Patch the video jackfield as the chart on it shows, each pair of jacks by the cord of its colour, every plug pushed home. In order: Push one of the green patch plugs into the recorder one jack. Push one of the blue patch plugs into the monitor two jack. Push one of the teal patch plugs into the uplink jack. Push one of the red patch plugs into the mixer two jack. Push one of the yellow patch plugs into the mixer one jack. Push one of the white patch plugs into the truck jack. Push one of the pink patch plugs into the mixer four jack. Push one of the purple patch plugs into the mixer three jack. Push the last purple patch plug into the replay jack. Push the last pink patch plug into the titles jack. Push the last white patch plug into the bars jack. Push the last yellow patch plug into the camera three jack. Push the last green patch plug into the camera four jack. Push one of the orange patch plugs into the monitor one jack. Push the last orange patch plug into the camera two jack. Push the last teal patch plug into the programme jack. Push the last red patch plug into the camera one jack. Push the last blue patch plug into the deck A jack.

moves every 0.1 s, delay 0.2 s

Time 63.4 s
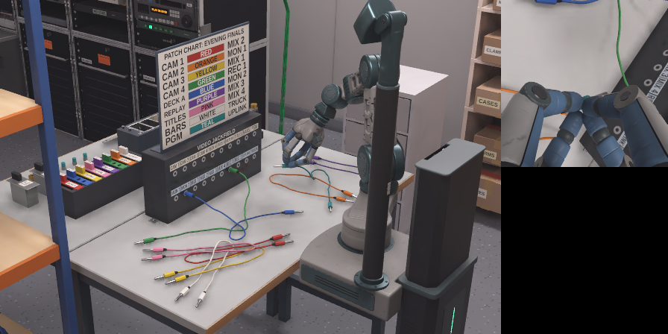C525 R529759810444583503446461575005t500484655i509500653m500509653r486500655e591666758

R484502512501531499500
R483504513500530499500
R480507516500527499500
R478510518500522499500
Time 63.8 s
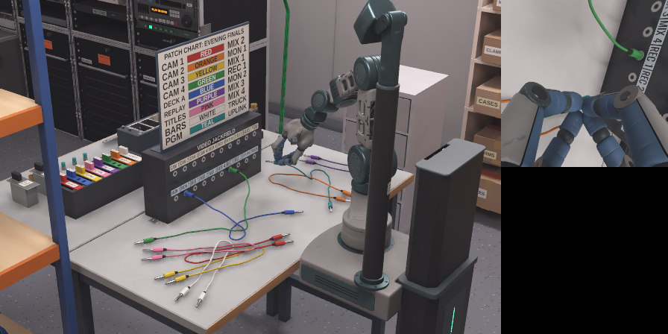C525 R523760817452583527484461591005t500484655i509500653m500509653r486500655e585664750

R478513517500514499500
R479514516
R484512513
R489509508501500500500
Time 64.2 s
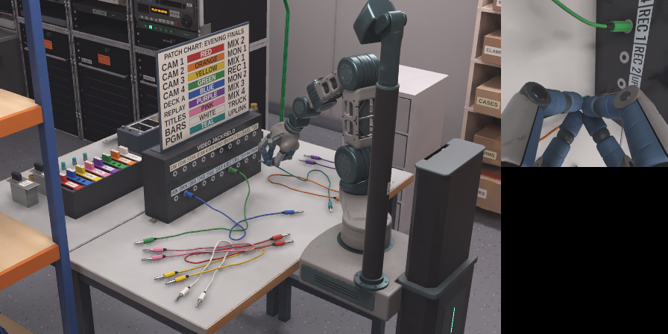C525 R515765823457584534499462592005t500484655i509500653m500509653r486500655e574665755

R495504504t500516491i480500486m500480486r525500483
Rt500511494i488500492m500487492r518500489
R500500500t500506497i494500497m500494497r511500494
hold
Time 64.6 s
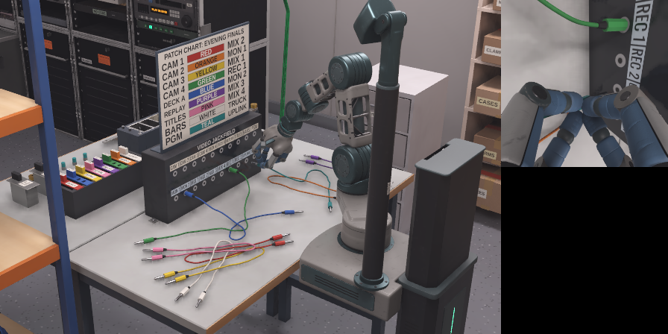C525 R512767826457584535499461592006t500484655i509500653m500509653r486500655e571666759

R499500500
R497500502500502500500m500493496
R494500504500503500500
R492500504
R493500505
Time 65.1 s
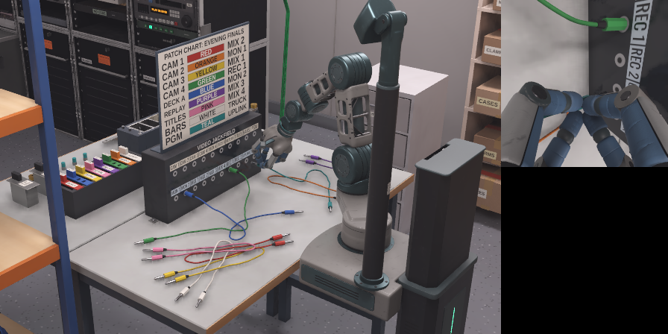C525 R511767826458584536501461592007t500484655i510500654m500510654r486500655e569666759

R495500505
R496500504
R496500503
R496500503
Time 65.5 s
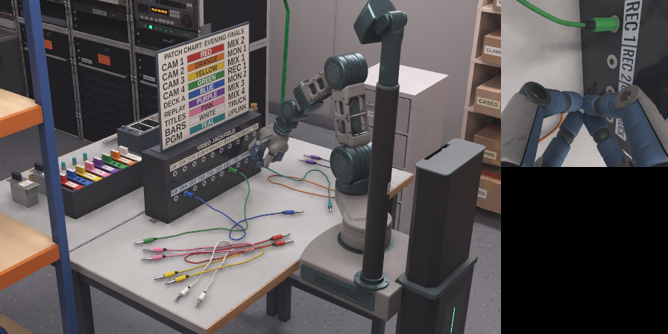C525 R508767829458584536501461592007t500484655i510500654m500510654r486500655e567666761

R497500502
R498500502
hold
hold
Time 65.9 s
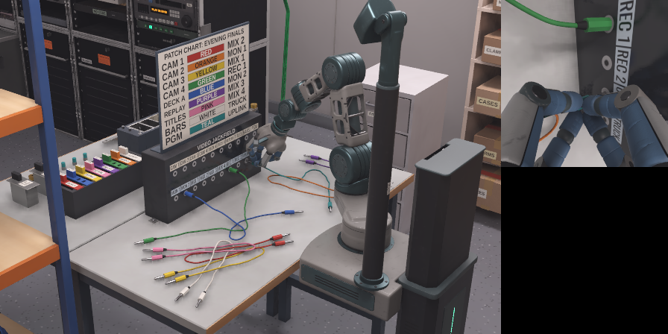C525 R507768829458584536501461592007t500484655i510500654m500510654r486500655e566667761

hold
R499499500
R497499502
R496500503500500501500
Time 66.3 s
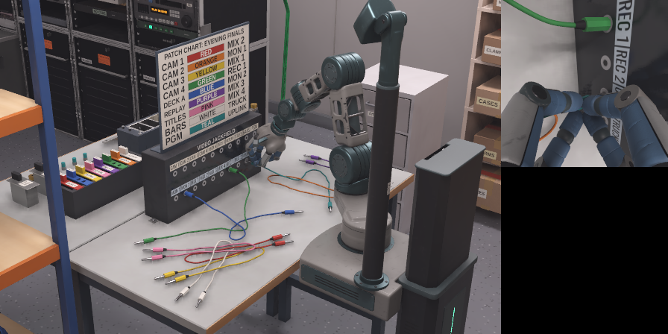C525 R507767830458583536501461592007t500484655i510500654m500510654r486500655e566667762

R496500503501500501500
R496500503502500502500
R494500503502500502500t500508497i491500495m500491495r513500493
R494500504502500503500t500510495i488500492m500488492r517500490
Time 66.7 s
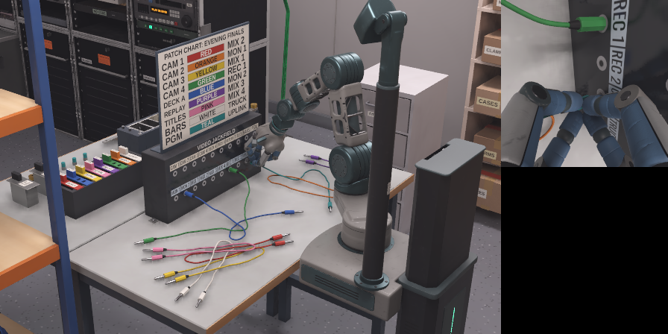C525 R505767831457583537502460592007t500484655i510500654m500510654r486500655e565667762

R494500505503500504500t500512494i485500490m500484490r520500488
R493500505504500505500t500514492i482500488m500482487r523500485
R493500505503500504500t500517491i479500486m500479486r526500483
R492499506t500519489i477500483m500477483r529500480
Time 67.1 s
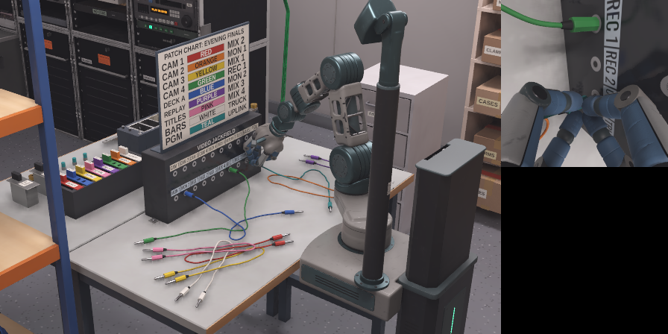C525 R504767832454579540504457590006t500484655i509500653m500509653r486500655e565667763

R491500507501500501500m500477483
R490500508501500500500
R488500509501500500500
R489500509
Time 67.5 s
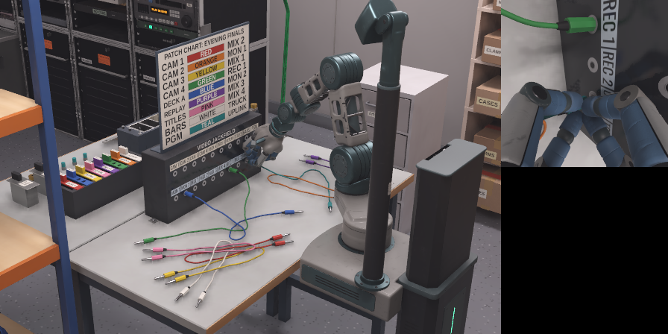C525 R503767833454580539504458590005t500484655i509500653m500509653r486500655e564668764

R490500508501500501500
hold
hold
hold
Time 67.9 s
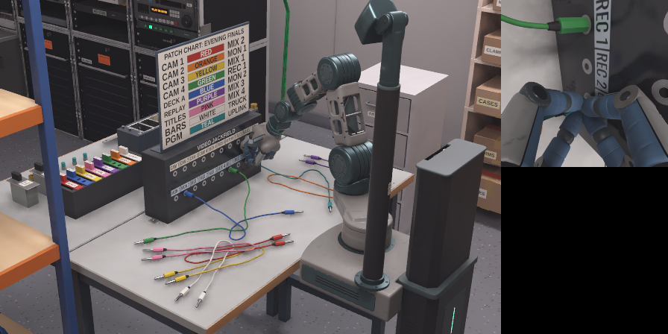C525 R501767834455580539504458591005t500484655i509500653m500509653r486500655e563668765

hold
R495500504502499502500
R495500504503499504500
R494500504505500506500
R494500504505500506500
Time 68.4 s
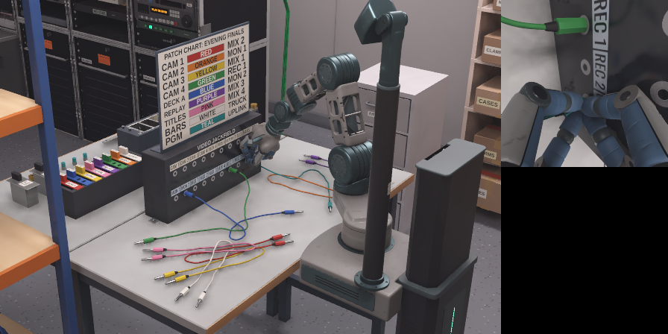C525 R501767834454579540504457590005t500484655i509500653m500509653r486500655e563668765

R494500505504500505500
R493500505504500504500
R493500506503500504500
hold
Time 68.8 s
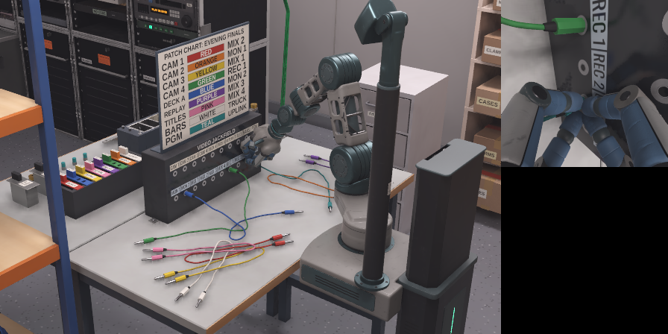C525 R501767834449575543507454588005t500484655i509500652m500509653r486500655e564668765

R493500506
hold
R493500506502500501500
hold
hold
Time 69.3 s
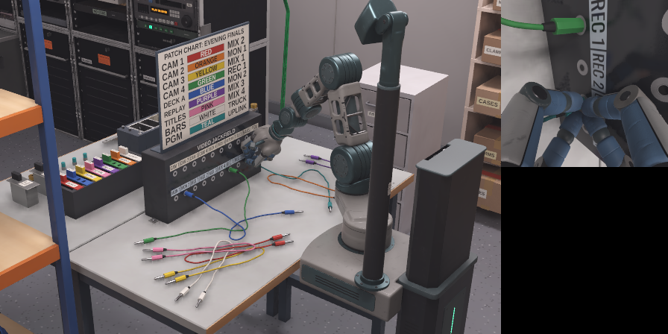C525 R501767834448573544508453588005t500484655i508500652m500509653r486500655e564668766

R496500502t500517490i479500485m500478484r527500481
R499499499t500511494i489500493m500488492r518500489
R499494498t500499500i504500501m500504501r502500498
R500487497t500494502i513500505m500513504r492500502
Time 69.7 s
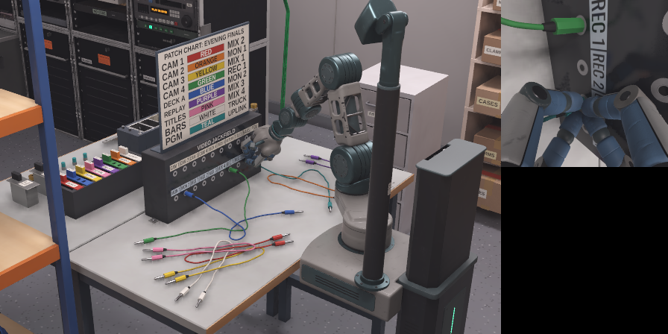C525 R501767834448573545508452587005t500484655i508500652m500509653r486500655e565668765

R507480493t500493502i513500505m500513504r491500502e517494484
R514477487500499501500t500496503i510500505m500508504r493500503
R520481480499493500500t500499501m500504502
R521487474499485499500t500501500i501500501m500500501r501500500
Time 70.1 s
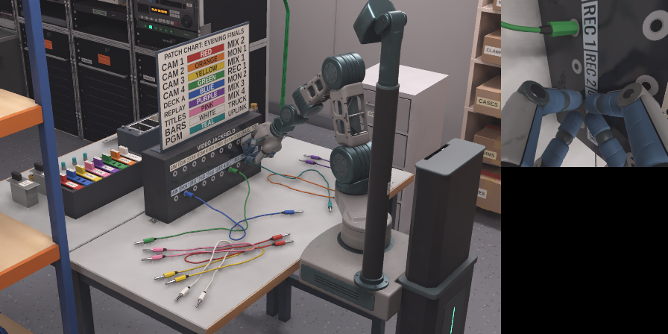C525 R503761832447572545508451587021t500479657i518500656m500519656r480500657e571666759

R516493472499477498500r501500500
R510497473498471497500
R505499475498468496500
R502500476499467496500
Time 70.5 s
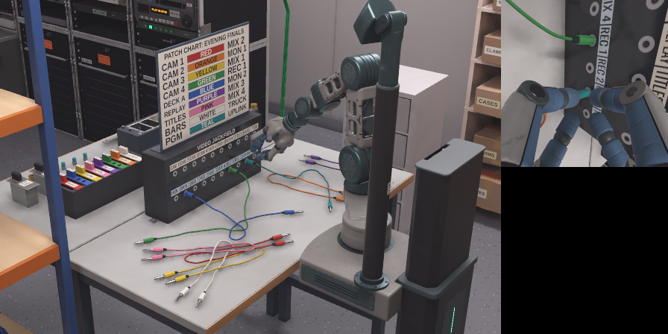C525 R510756821440574531486452587022t500479657i521500658m500521657r479500657e582665755

R501500476499467497500
R500500476499467497500
R500500477500467496500
R500501477500467496500
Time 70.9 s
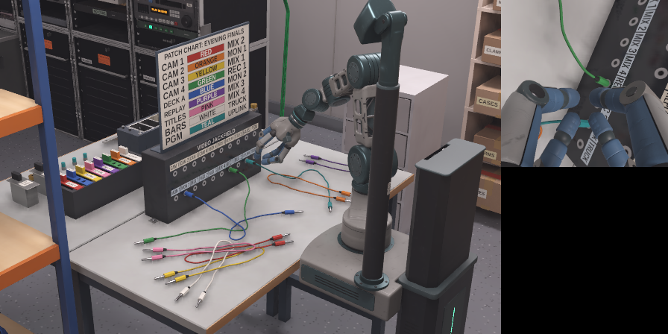C525 R511756808437578497441456568022t500479657i521500658m500520658r479500658e583667763

R499501476501467496500
R499501476501467497500
R498500475501467497500
R499500476502468497500
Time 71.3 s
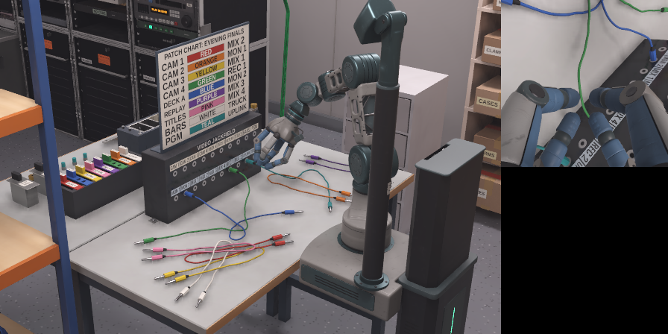C525 R511756799448581474417458537022t500479657i521500658m500520658r479500658e579670771

R499500476503468497500
R499500476503467497500
R498501476503467498500
R498501475503468498500
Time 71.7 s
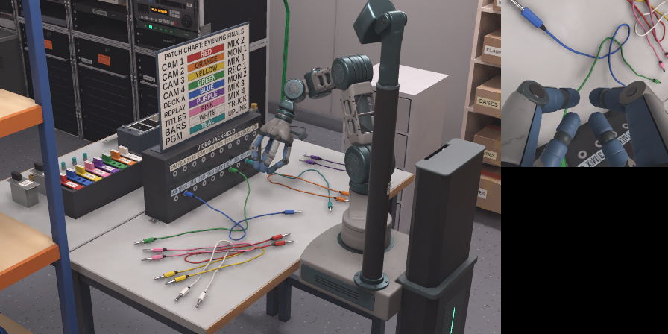C525 R512756789468584456408461493022t500479657i521500658m500520658r479500658e571673774

R498500474503468499500
R498500474504468499500
R499500475504468499500
R499500475504469500500e485502491
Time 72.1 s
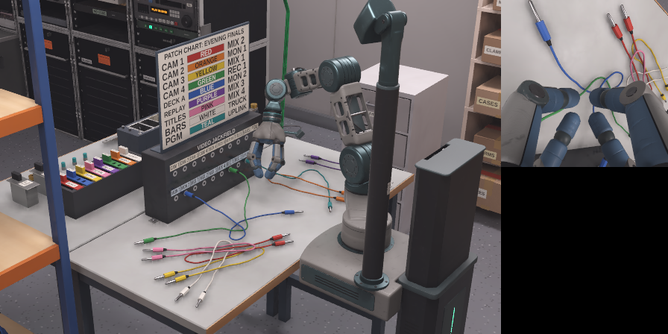C525 R512757777495587451424465445022t500479657i521500658m500520658r479500658e562674773

R499500475504469500500e488502489
R500500474504468501500
R499500473503468501500
R499500474503469502500
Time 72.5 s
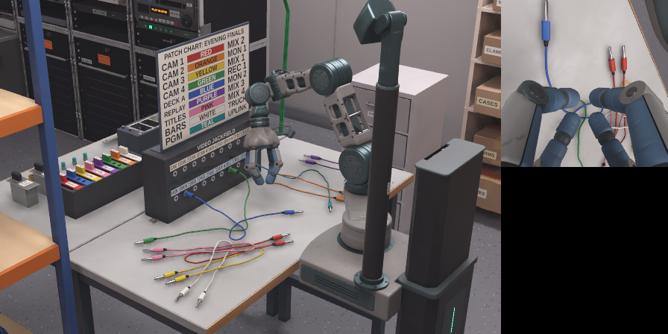C525 R512757768514590458453469417022t500479657i521500658m500520658r479500658e557674768

R499500474503469502500
R500500474503468503500
R500500474503468503500
R500499474502469503500
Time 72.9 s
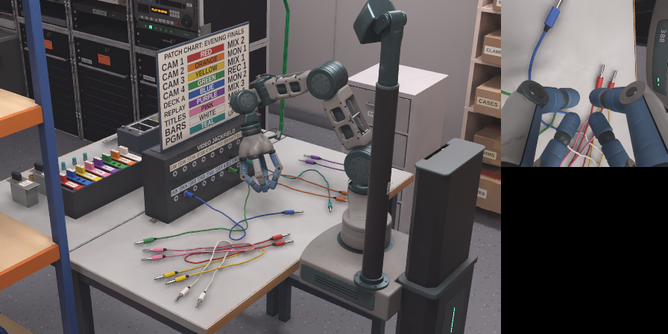C525 R512757755529592474503472404022t500479657i521500658m500520658r479500658e556675760

R501499473502469503500e505516477
R500500473501468504500e506521475
R501500473501468504500
R501500473500469504500
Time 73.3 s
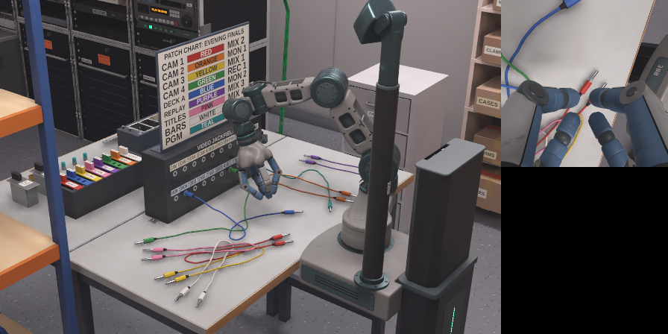C525 R512757745532594492547476415022t500479657i521500658m500520658r479500658e558681751

R501501475500471504500
R501501478500473503500
R500501482499478502500
R500501486499483502500
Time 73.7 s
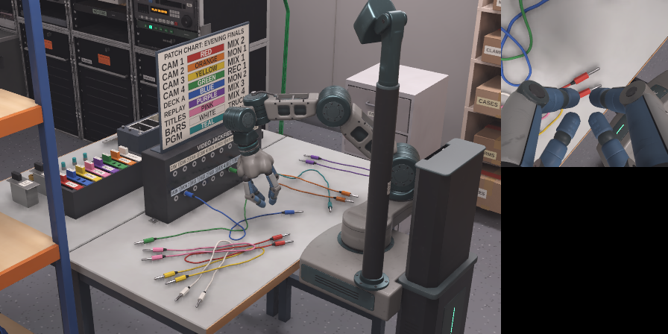C525 R513757735528596506580480443022t500479657i521500658m500520658r479500658e559689740

R501500491499488501500
R501500493499492500500
R500500497500496500500
hold
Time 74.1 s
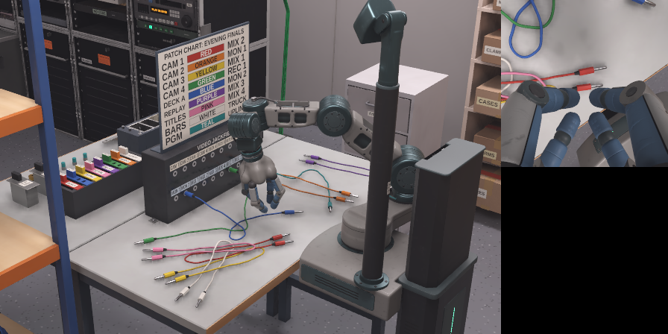C525 R513757731524597510590481460022t500479657i521500658m500520658r479500658e558691737

hold
R500500500
R500501500
R502504501500500498500
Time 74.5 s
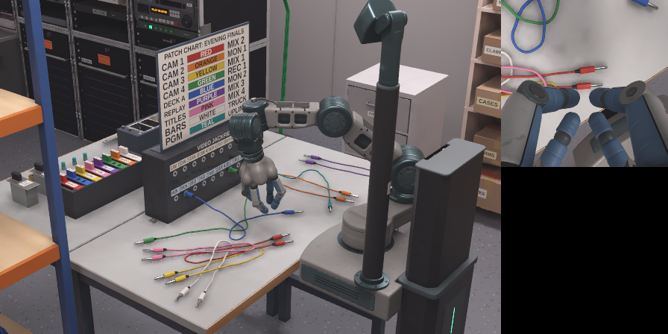C525 R513757731524596510590482461022t500479657i521500658m500520658r479500658e558692737

R503507503502499495500
R505512506503499491500
R507517507505499489500e482505505
R509523509506499486500e474510507
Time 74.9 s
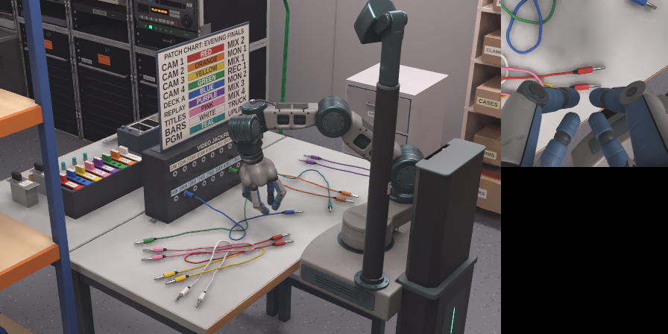C525 R514760732531594513589476462022t500479657i521500658m500520658r479500658e556692738

R510528510507498484500e471514505
R509529509506498485500e472518504
R507527507505498489500
R504523503503499495500
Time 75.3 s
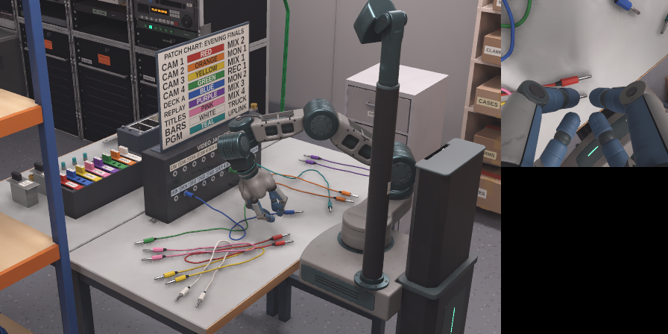C525 R518769736548585521584463461022t500479657i521500658m500520658r479500658e545698740

R501519501
R501516500
R500514500
R500511500
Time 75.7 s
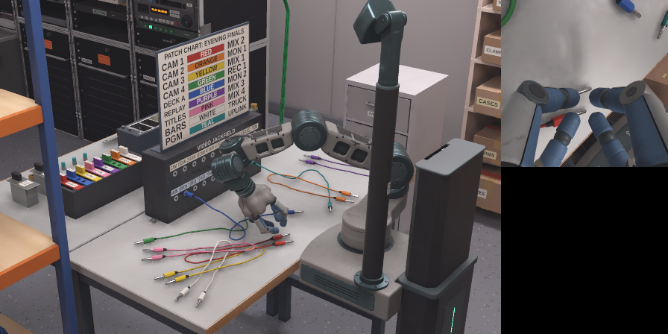C525 R520778737553581524582458460022t500479657i521500658m500520658r479500658e541706740

R500508500
R500506500
R499504501500499500500
R498503502500498500500e503507498
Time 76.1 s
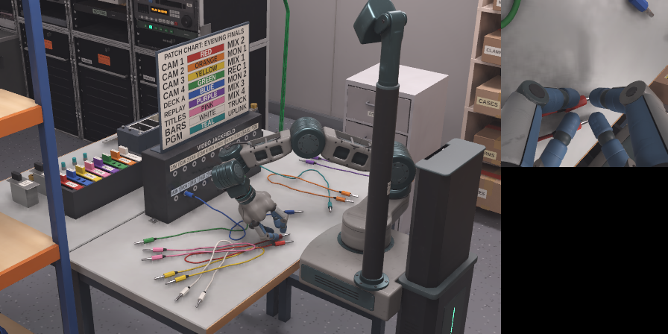C525 R520783737553581524582458460022t500479657i521500658m500520658r479500658e541710739

R498503504500497500500e502507499
R499502503500497500500
R499502502
hold
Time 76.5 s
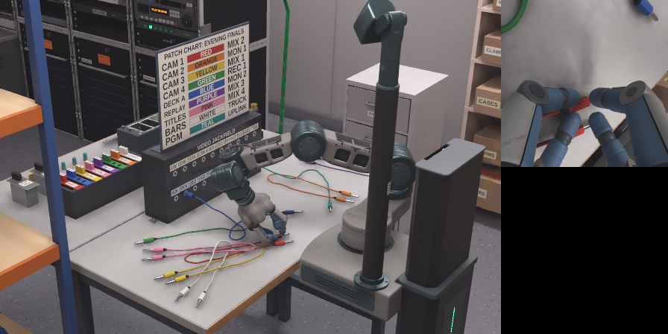C525 R519784738552581526583458463022t500479657i521500658m500520658r480500657e541712739

R500502500
Ri494500500m500495500
hold
Ri498500499m500499499r501500500
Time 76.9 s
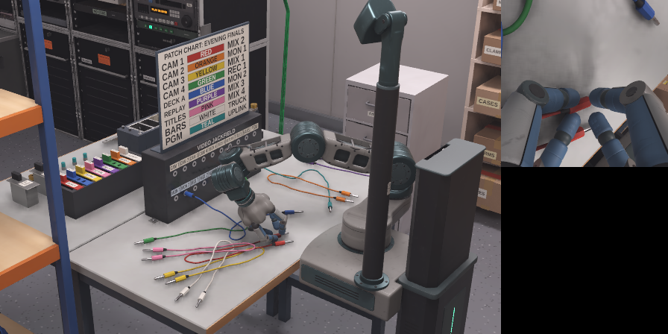C525 R519784738552581527583458464021t500480657i520500658m500520658r480500657e541712739

Rt500508496i488500493m500488493r513500494
Rt500516491i477500484m500477484r526500485
Rt500522487i470500478m500470479r533500478
Ri477500483m500477484r530500480
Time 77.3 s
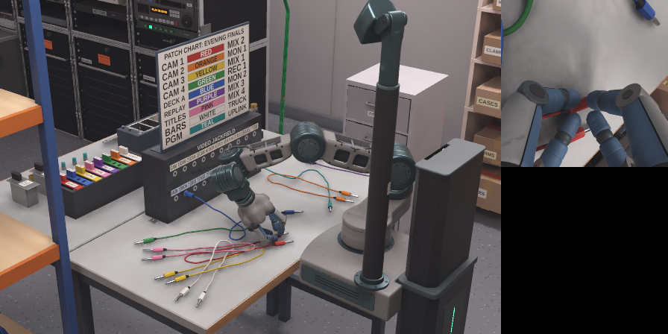C525 R519784738552581527583458464013t500481656i513500655m500513655r482500656e541712739

Rt500519489r530500480
Rr529500480
hold
hold
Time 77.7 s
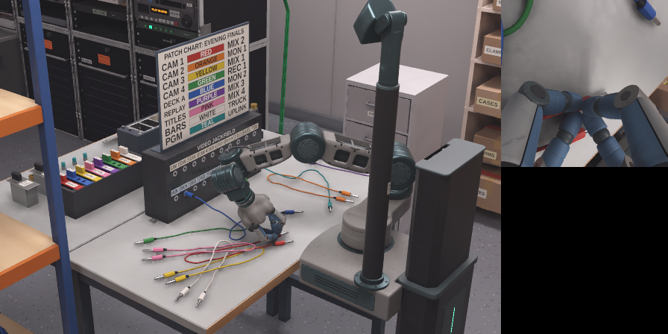C525 R519784738552581527583458464005t500484654i509500652m500509652r486500655e541712739

R500497500
R500493500
R500485501500501500500
R500478501500504500500
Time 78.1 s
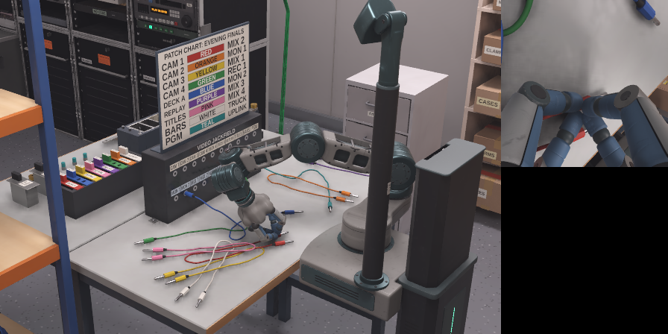C525 R519783738552581527583458464005t500484654i509500652m500509652r486500655e541711739

R499473502500511500500
R497473504500518500500
R495477508500525500500
R493481510500530500500
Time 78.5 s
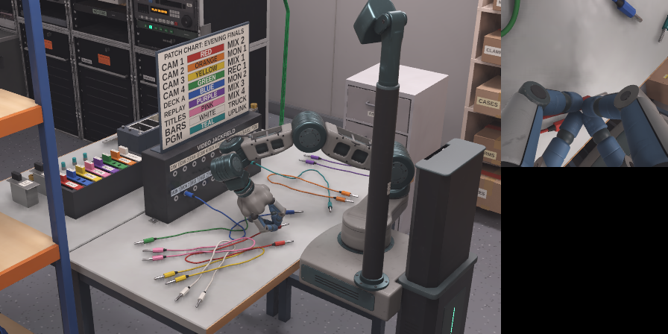C525 R519774739554581521579459455005t500484654i509500652m500509652r486500655e542699743

R492484512500531500500
R491486512500531500500
R492487511500531500500
R492488511500532500500
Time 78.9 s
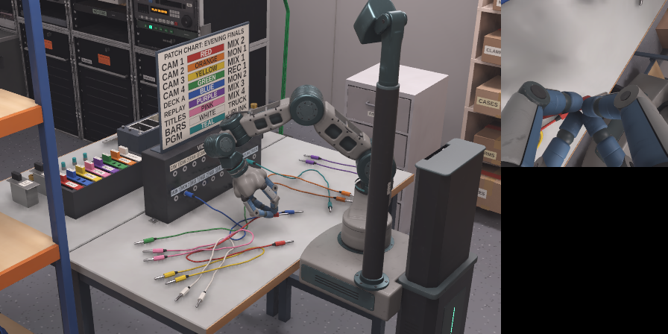C525 R516766742558581496553459426005t500484654i509500652m500509652r486500655e539681752

R493490512500533500500
R493492513500534500500
R493494513500534500500
R493495513500534500500
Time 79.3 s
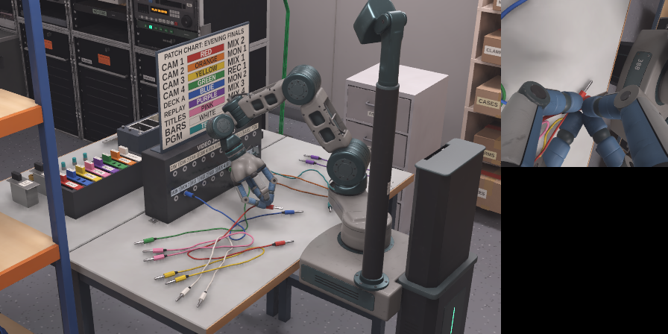C525 R512762746550582470513459410005t500484654i509500652m500509652r486500655e537674759

R493496512500533500500
R494496512500533500500
R494497512500534500500
R494498512500534500500
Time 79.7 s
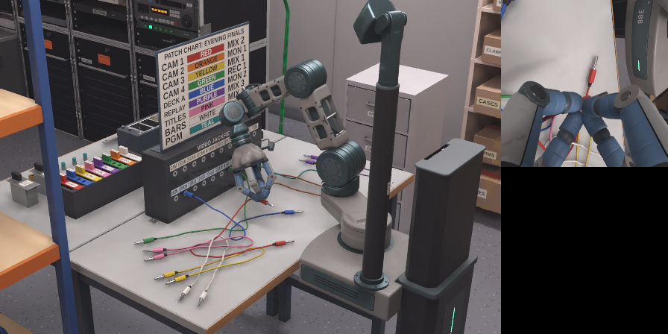C525 R508760751526582449463459416005t500484654i509500652m500509652r486500655e542672763

R493499511500534500500
R493499510500534500500
R494499511500533500500e528494497
R494499511501533500500e528494494
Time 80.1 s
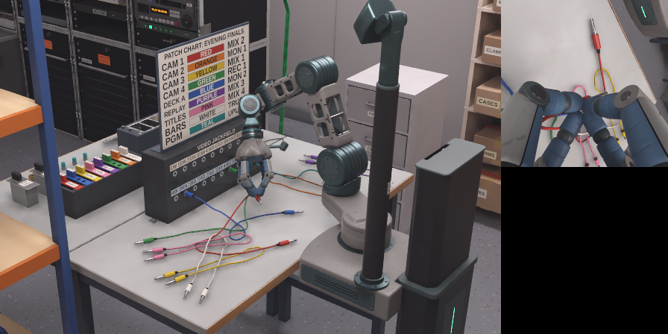C525 R504759755498582443427459445005t500484654i509500652m500509652r486500655e551669763

R494499510501534500500
R493500509500534500500
R493500509500534500500
R493500510501534500500
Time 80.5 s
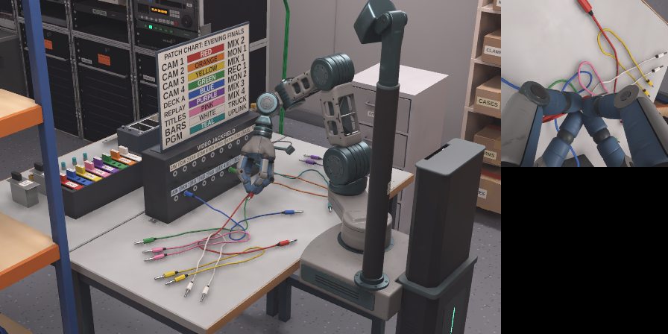C525 R500759760472582451409460486005t500484654i509500652m500509652r486500655e562666759

R493499509501533500500
R493500508500533500500
R493500509500534499500e518498471
R492500509501534499500e521500475
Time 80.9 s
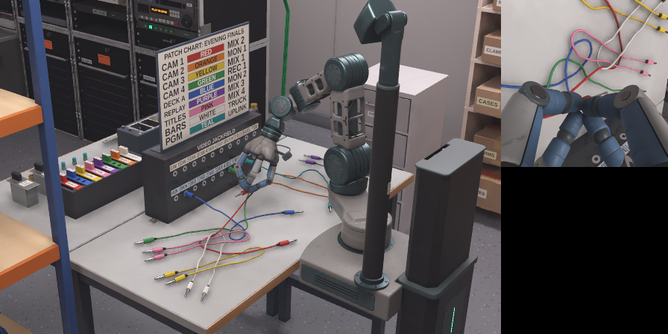C525 R497759764454582467412460525005t500484654i509500652m500509652r486500655e569664748

R492500508501534499500e526501484
R492501508500534499500e526502495
R492501508500533500500e521502502
R491501508501533500500e510501506
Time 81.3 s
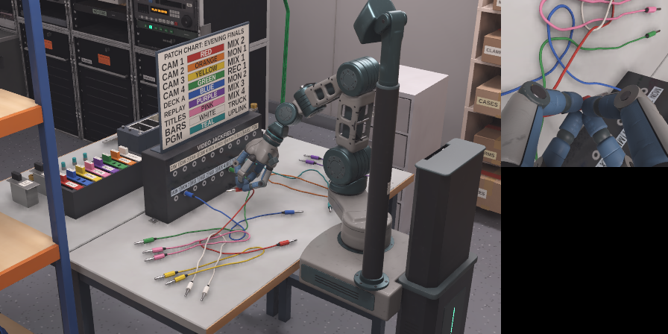C525 R493760768445583494434462565005t500484654i509500652m500509652r486500655e579664741

R489501508501534499500e496500507
R487502509500534499500e482499508
R485505510500531500500e469498507
R483508512501527500500e459499504
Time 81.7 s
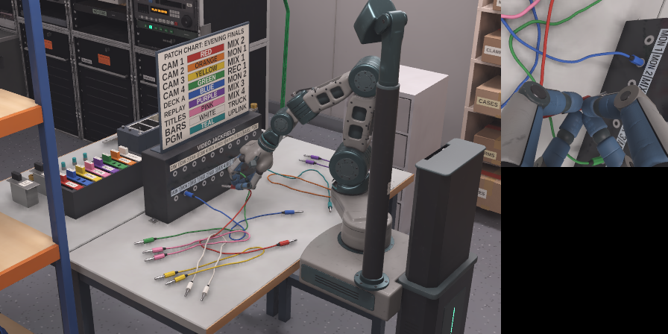C525 R489761774451584523478462590005t500484654i509500652m500509652r486500655e578664744

R481511514501519499500e457502504
R479515515500510499500
R484514514500504500500
R488510509
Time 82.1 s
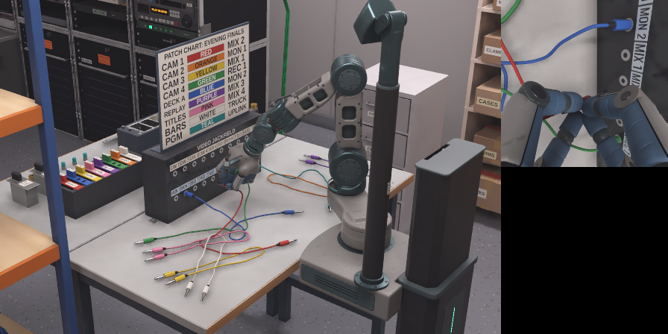C525 R482765780460584537505462592005t500484654i509500652m500509652r486500655e562665746

R493505504
hold
hold
R500500500
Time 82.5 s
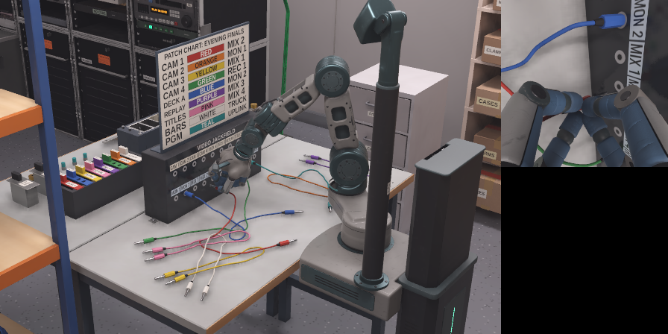C525 R478768782460584537506462592005t500484654i509500652m500509652r486500655e557666747

hold
R497500502500499499500
R494499505500497498500
R492499506
R493500505
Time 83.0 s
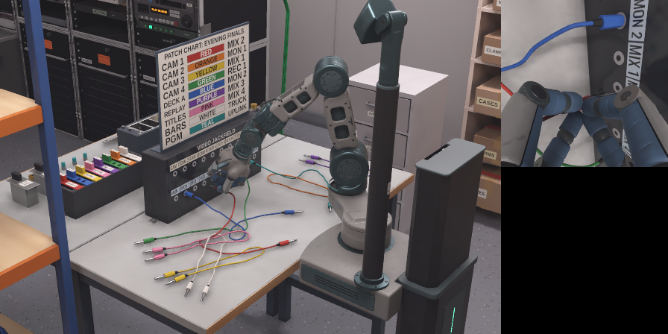C525 R476768784460584536503462592005t500484654i509500652m500509652r486500655e556666747

R494500504
R495500504
R496500503
R496500503
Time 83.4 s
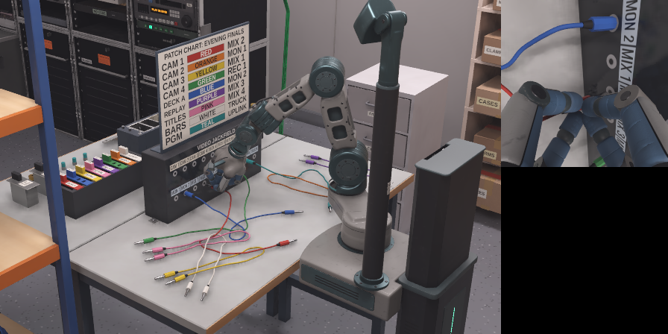C525 R474768785460585536502462592005t500484654i509500652m500509652r486500655e553667748

R497500502
R498500502
R498500501
R499500501
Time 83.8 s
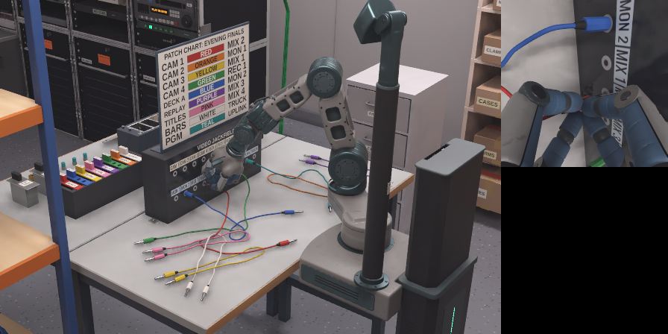C525 R473768786460585536502462592005t500484654i509500652m500509652r486500655e552667748

hold
hold
R500500500
R498500502
R496500503
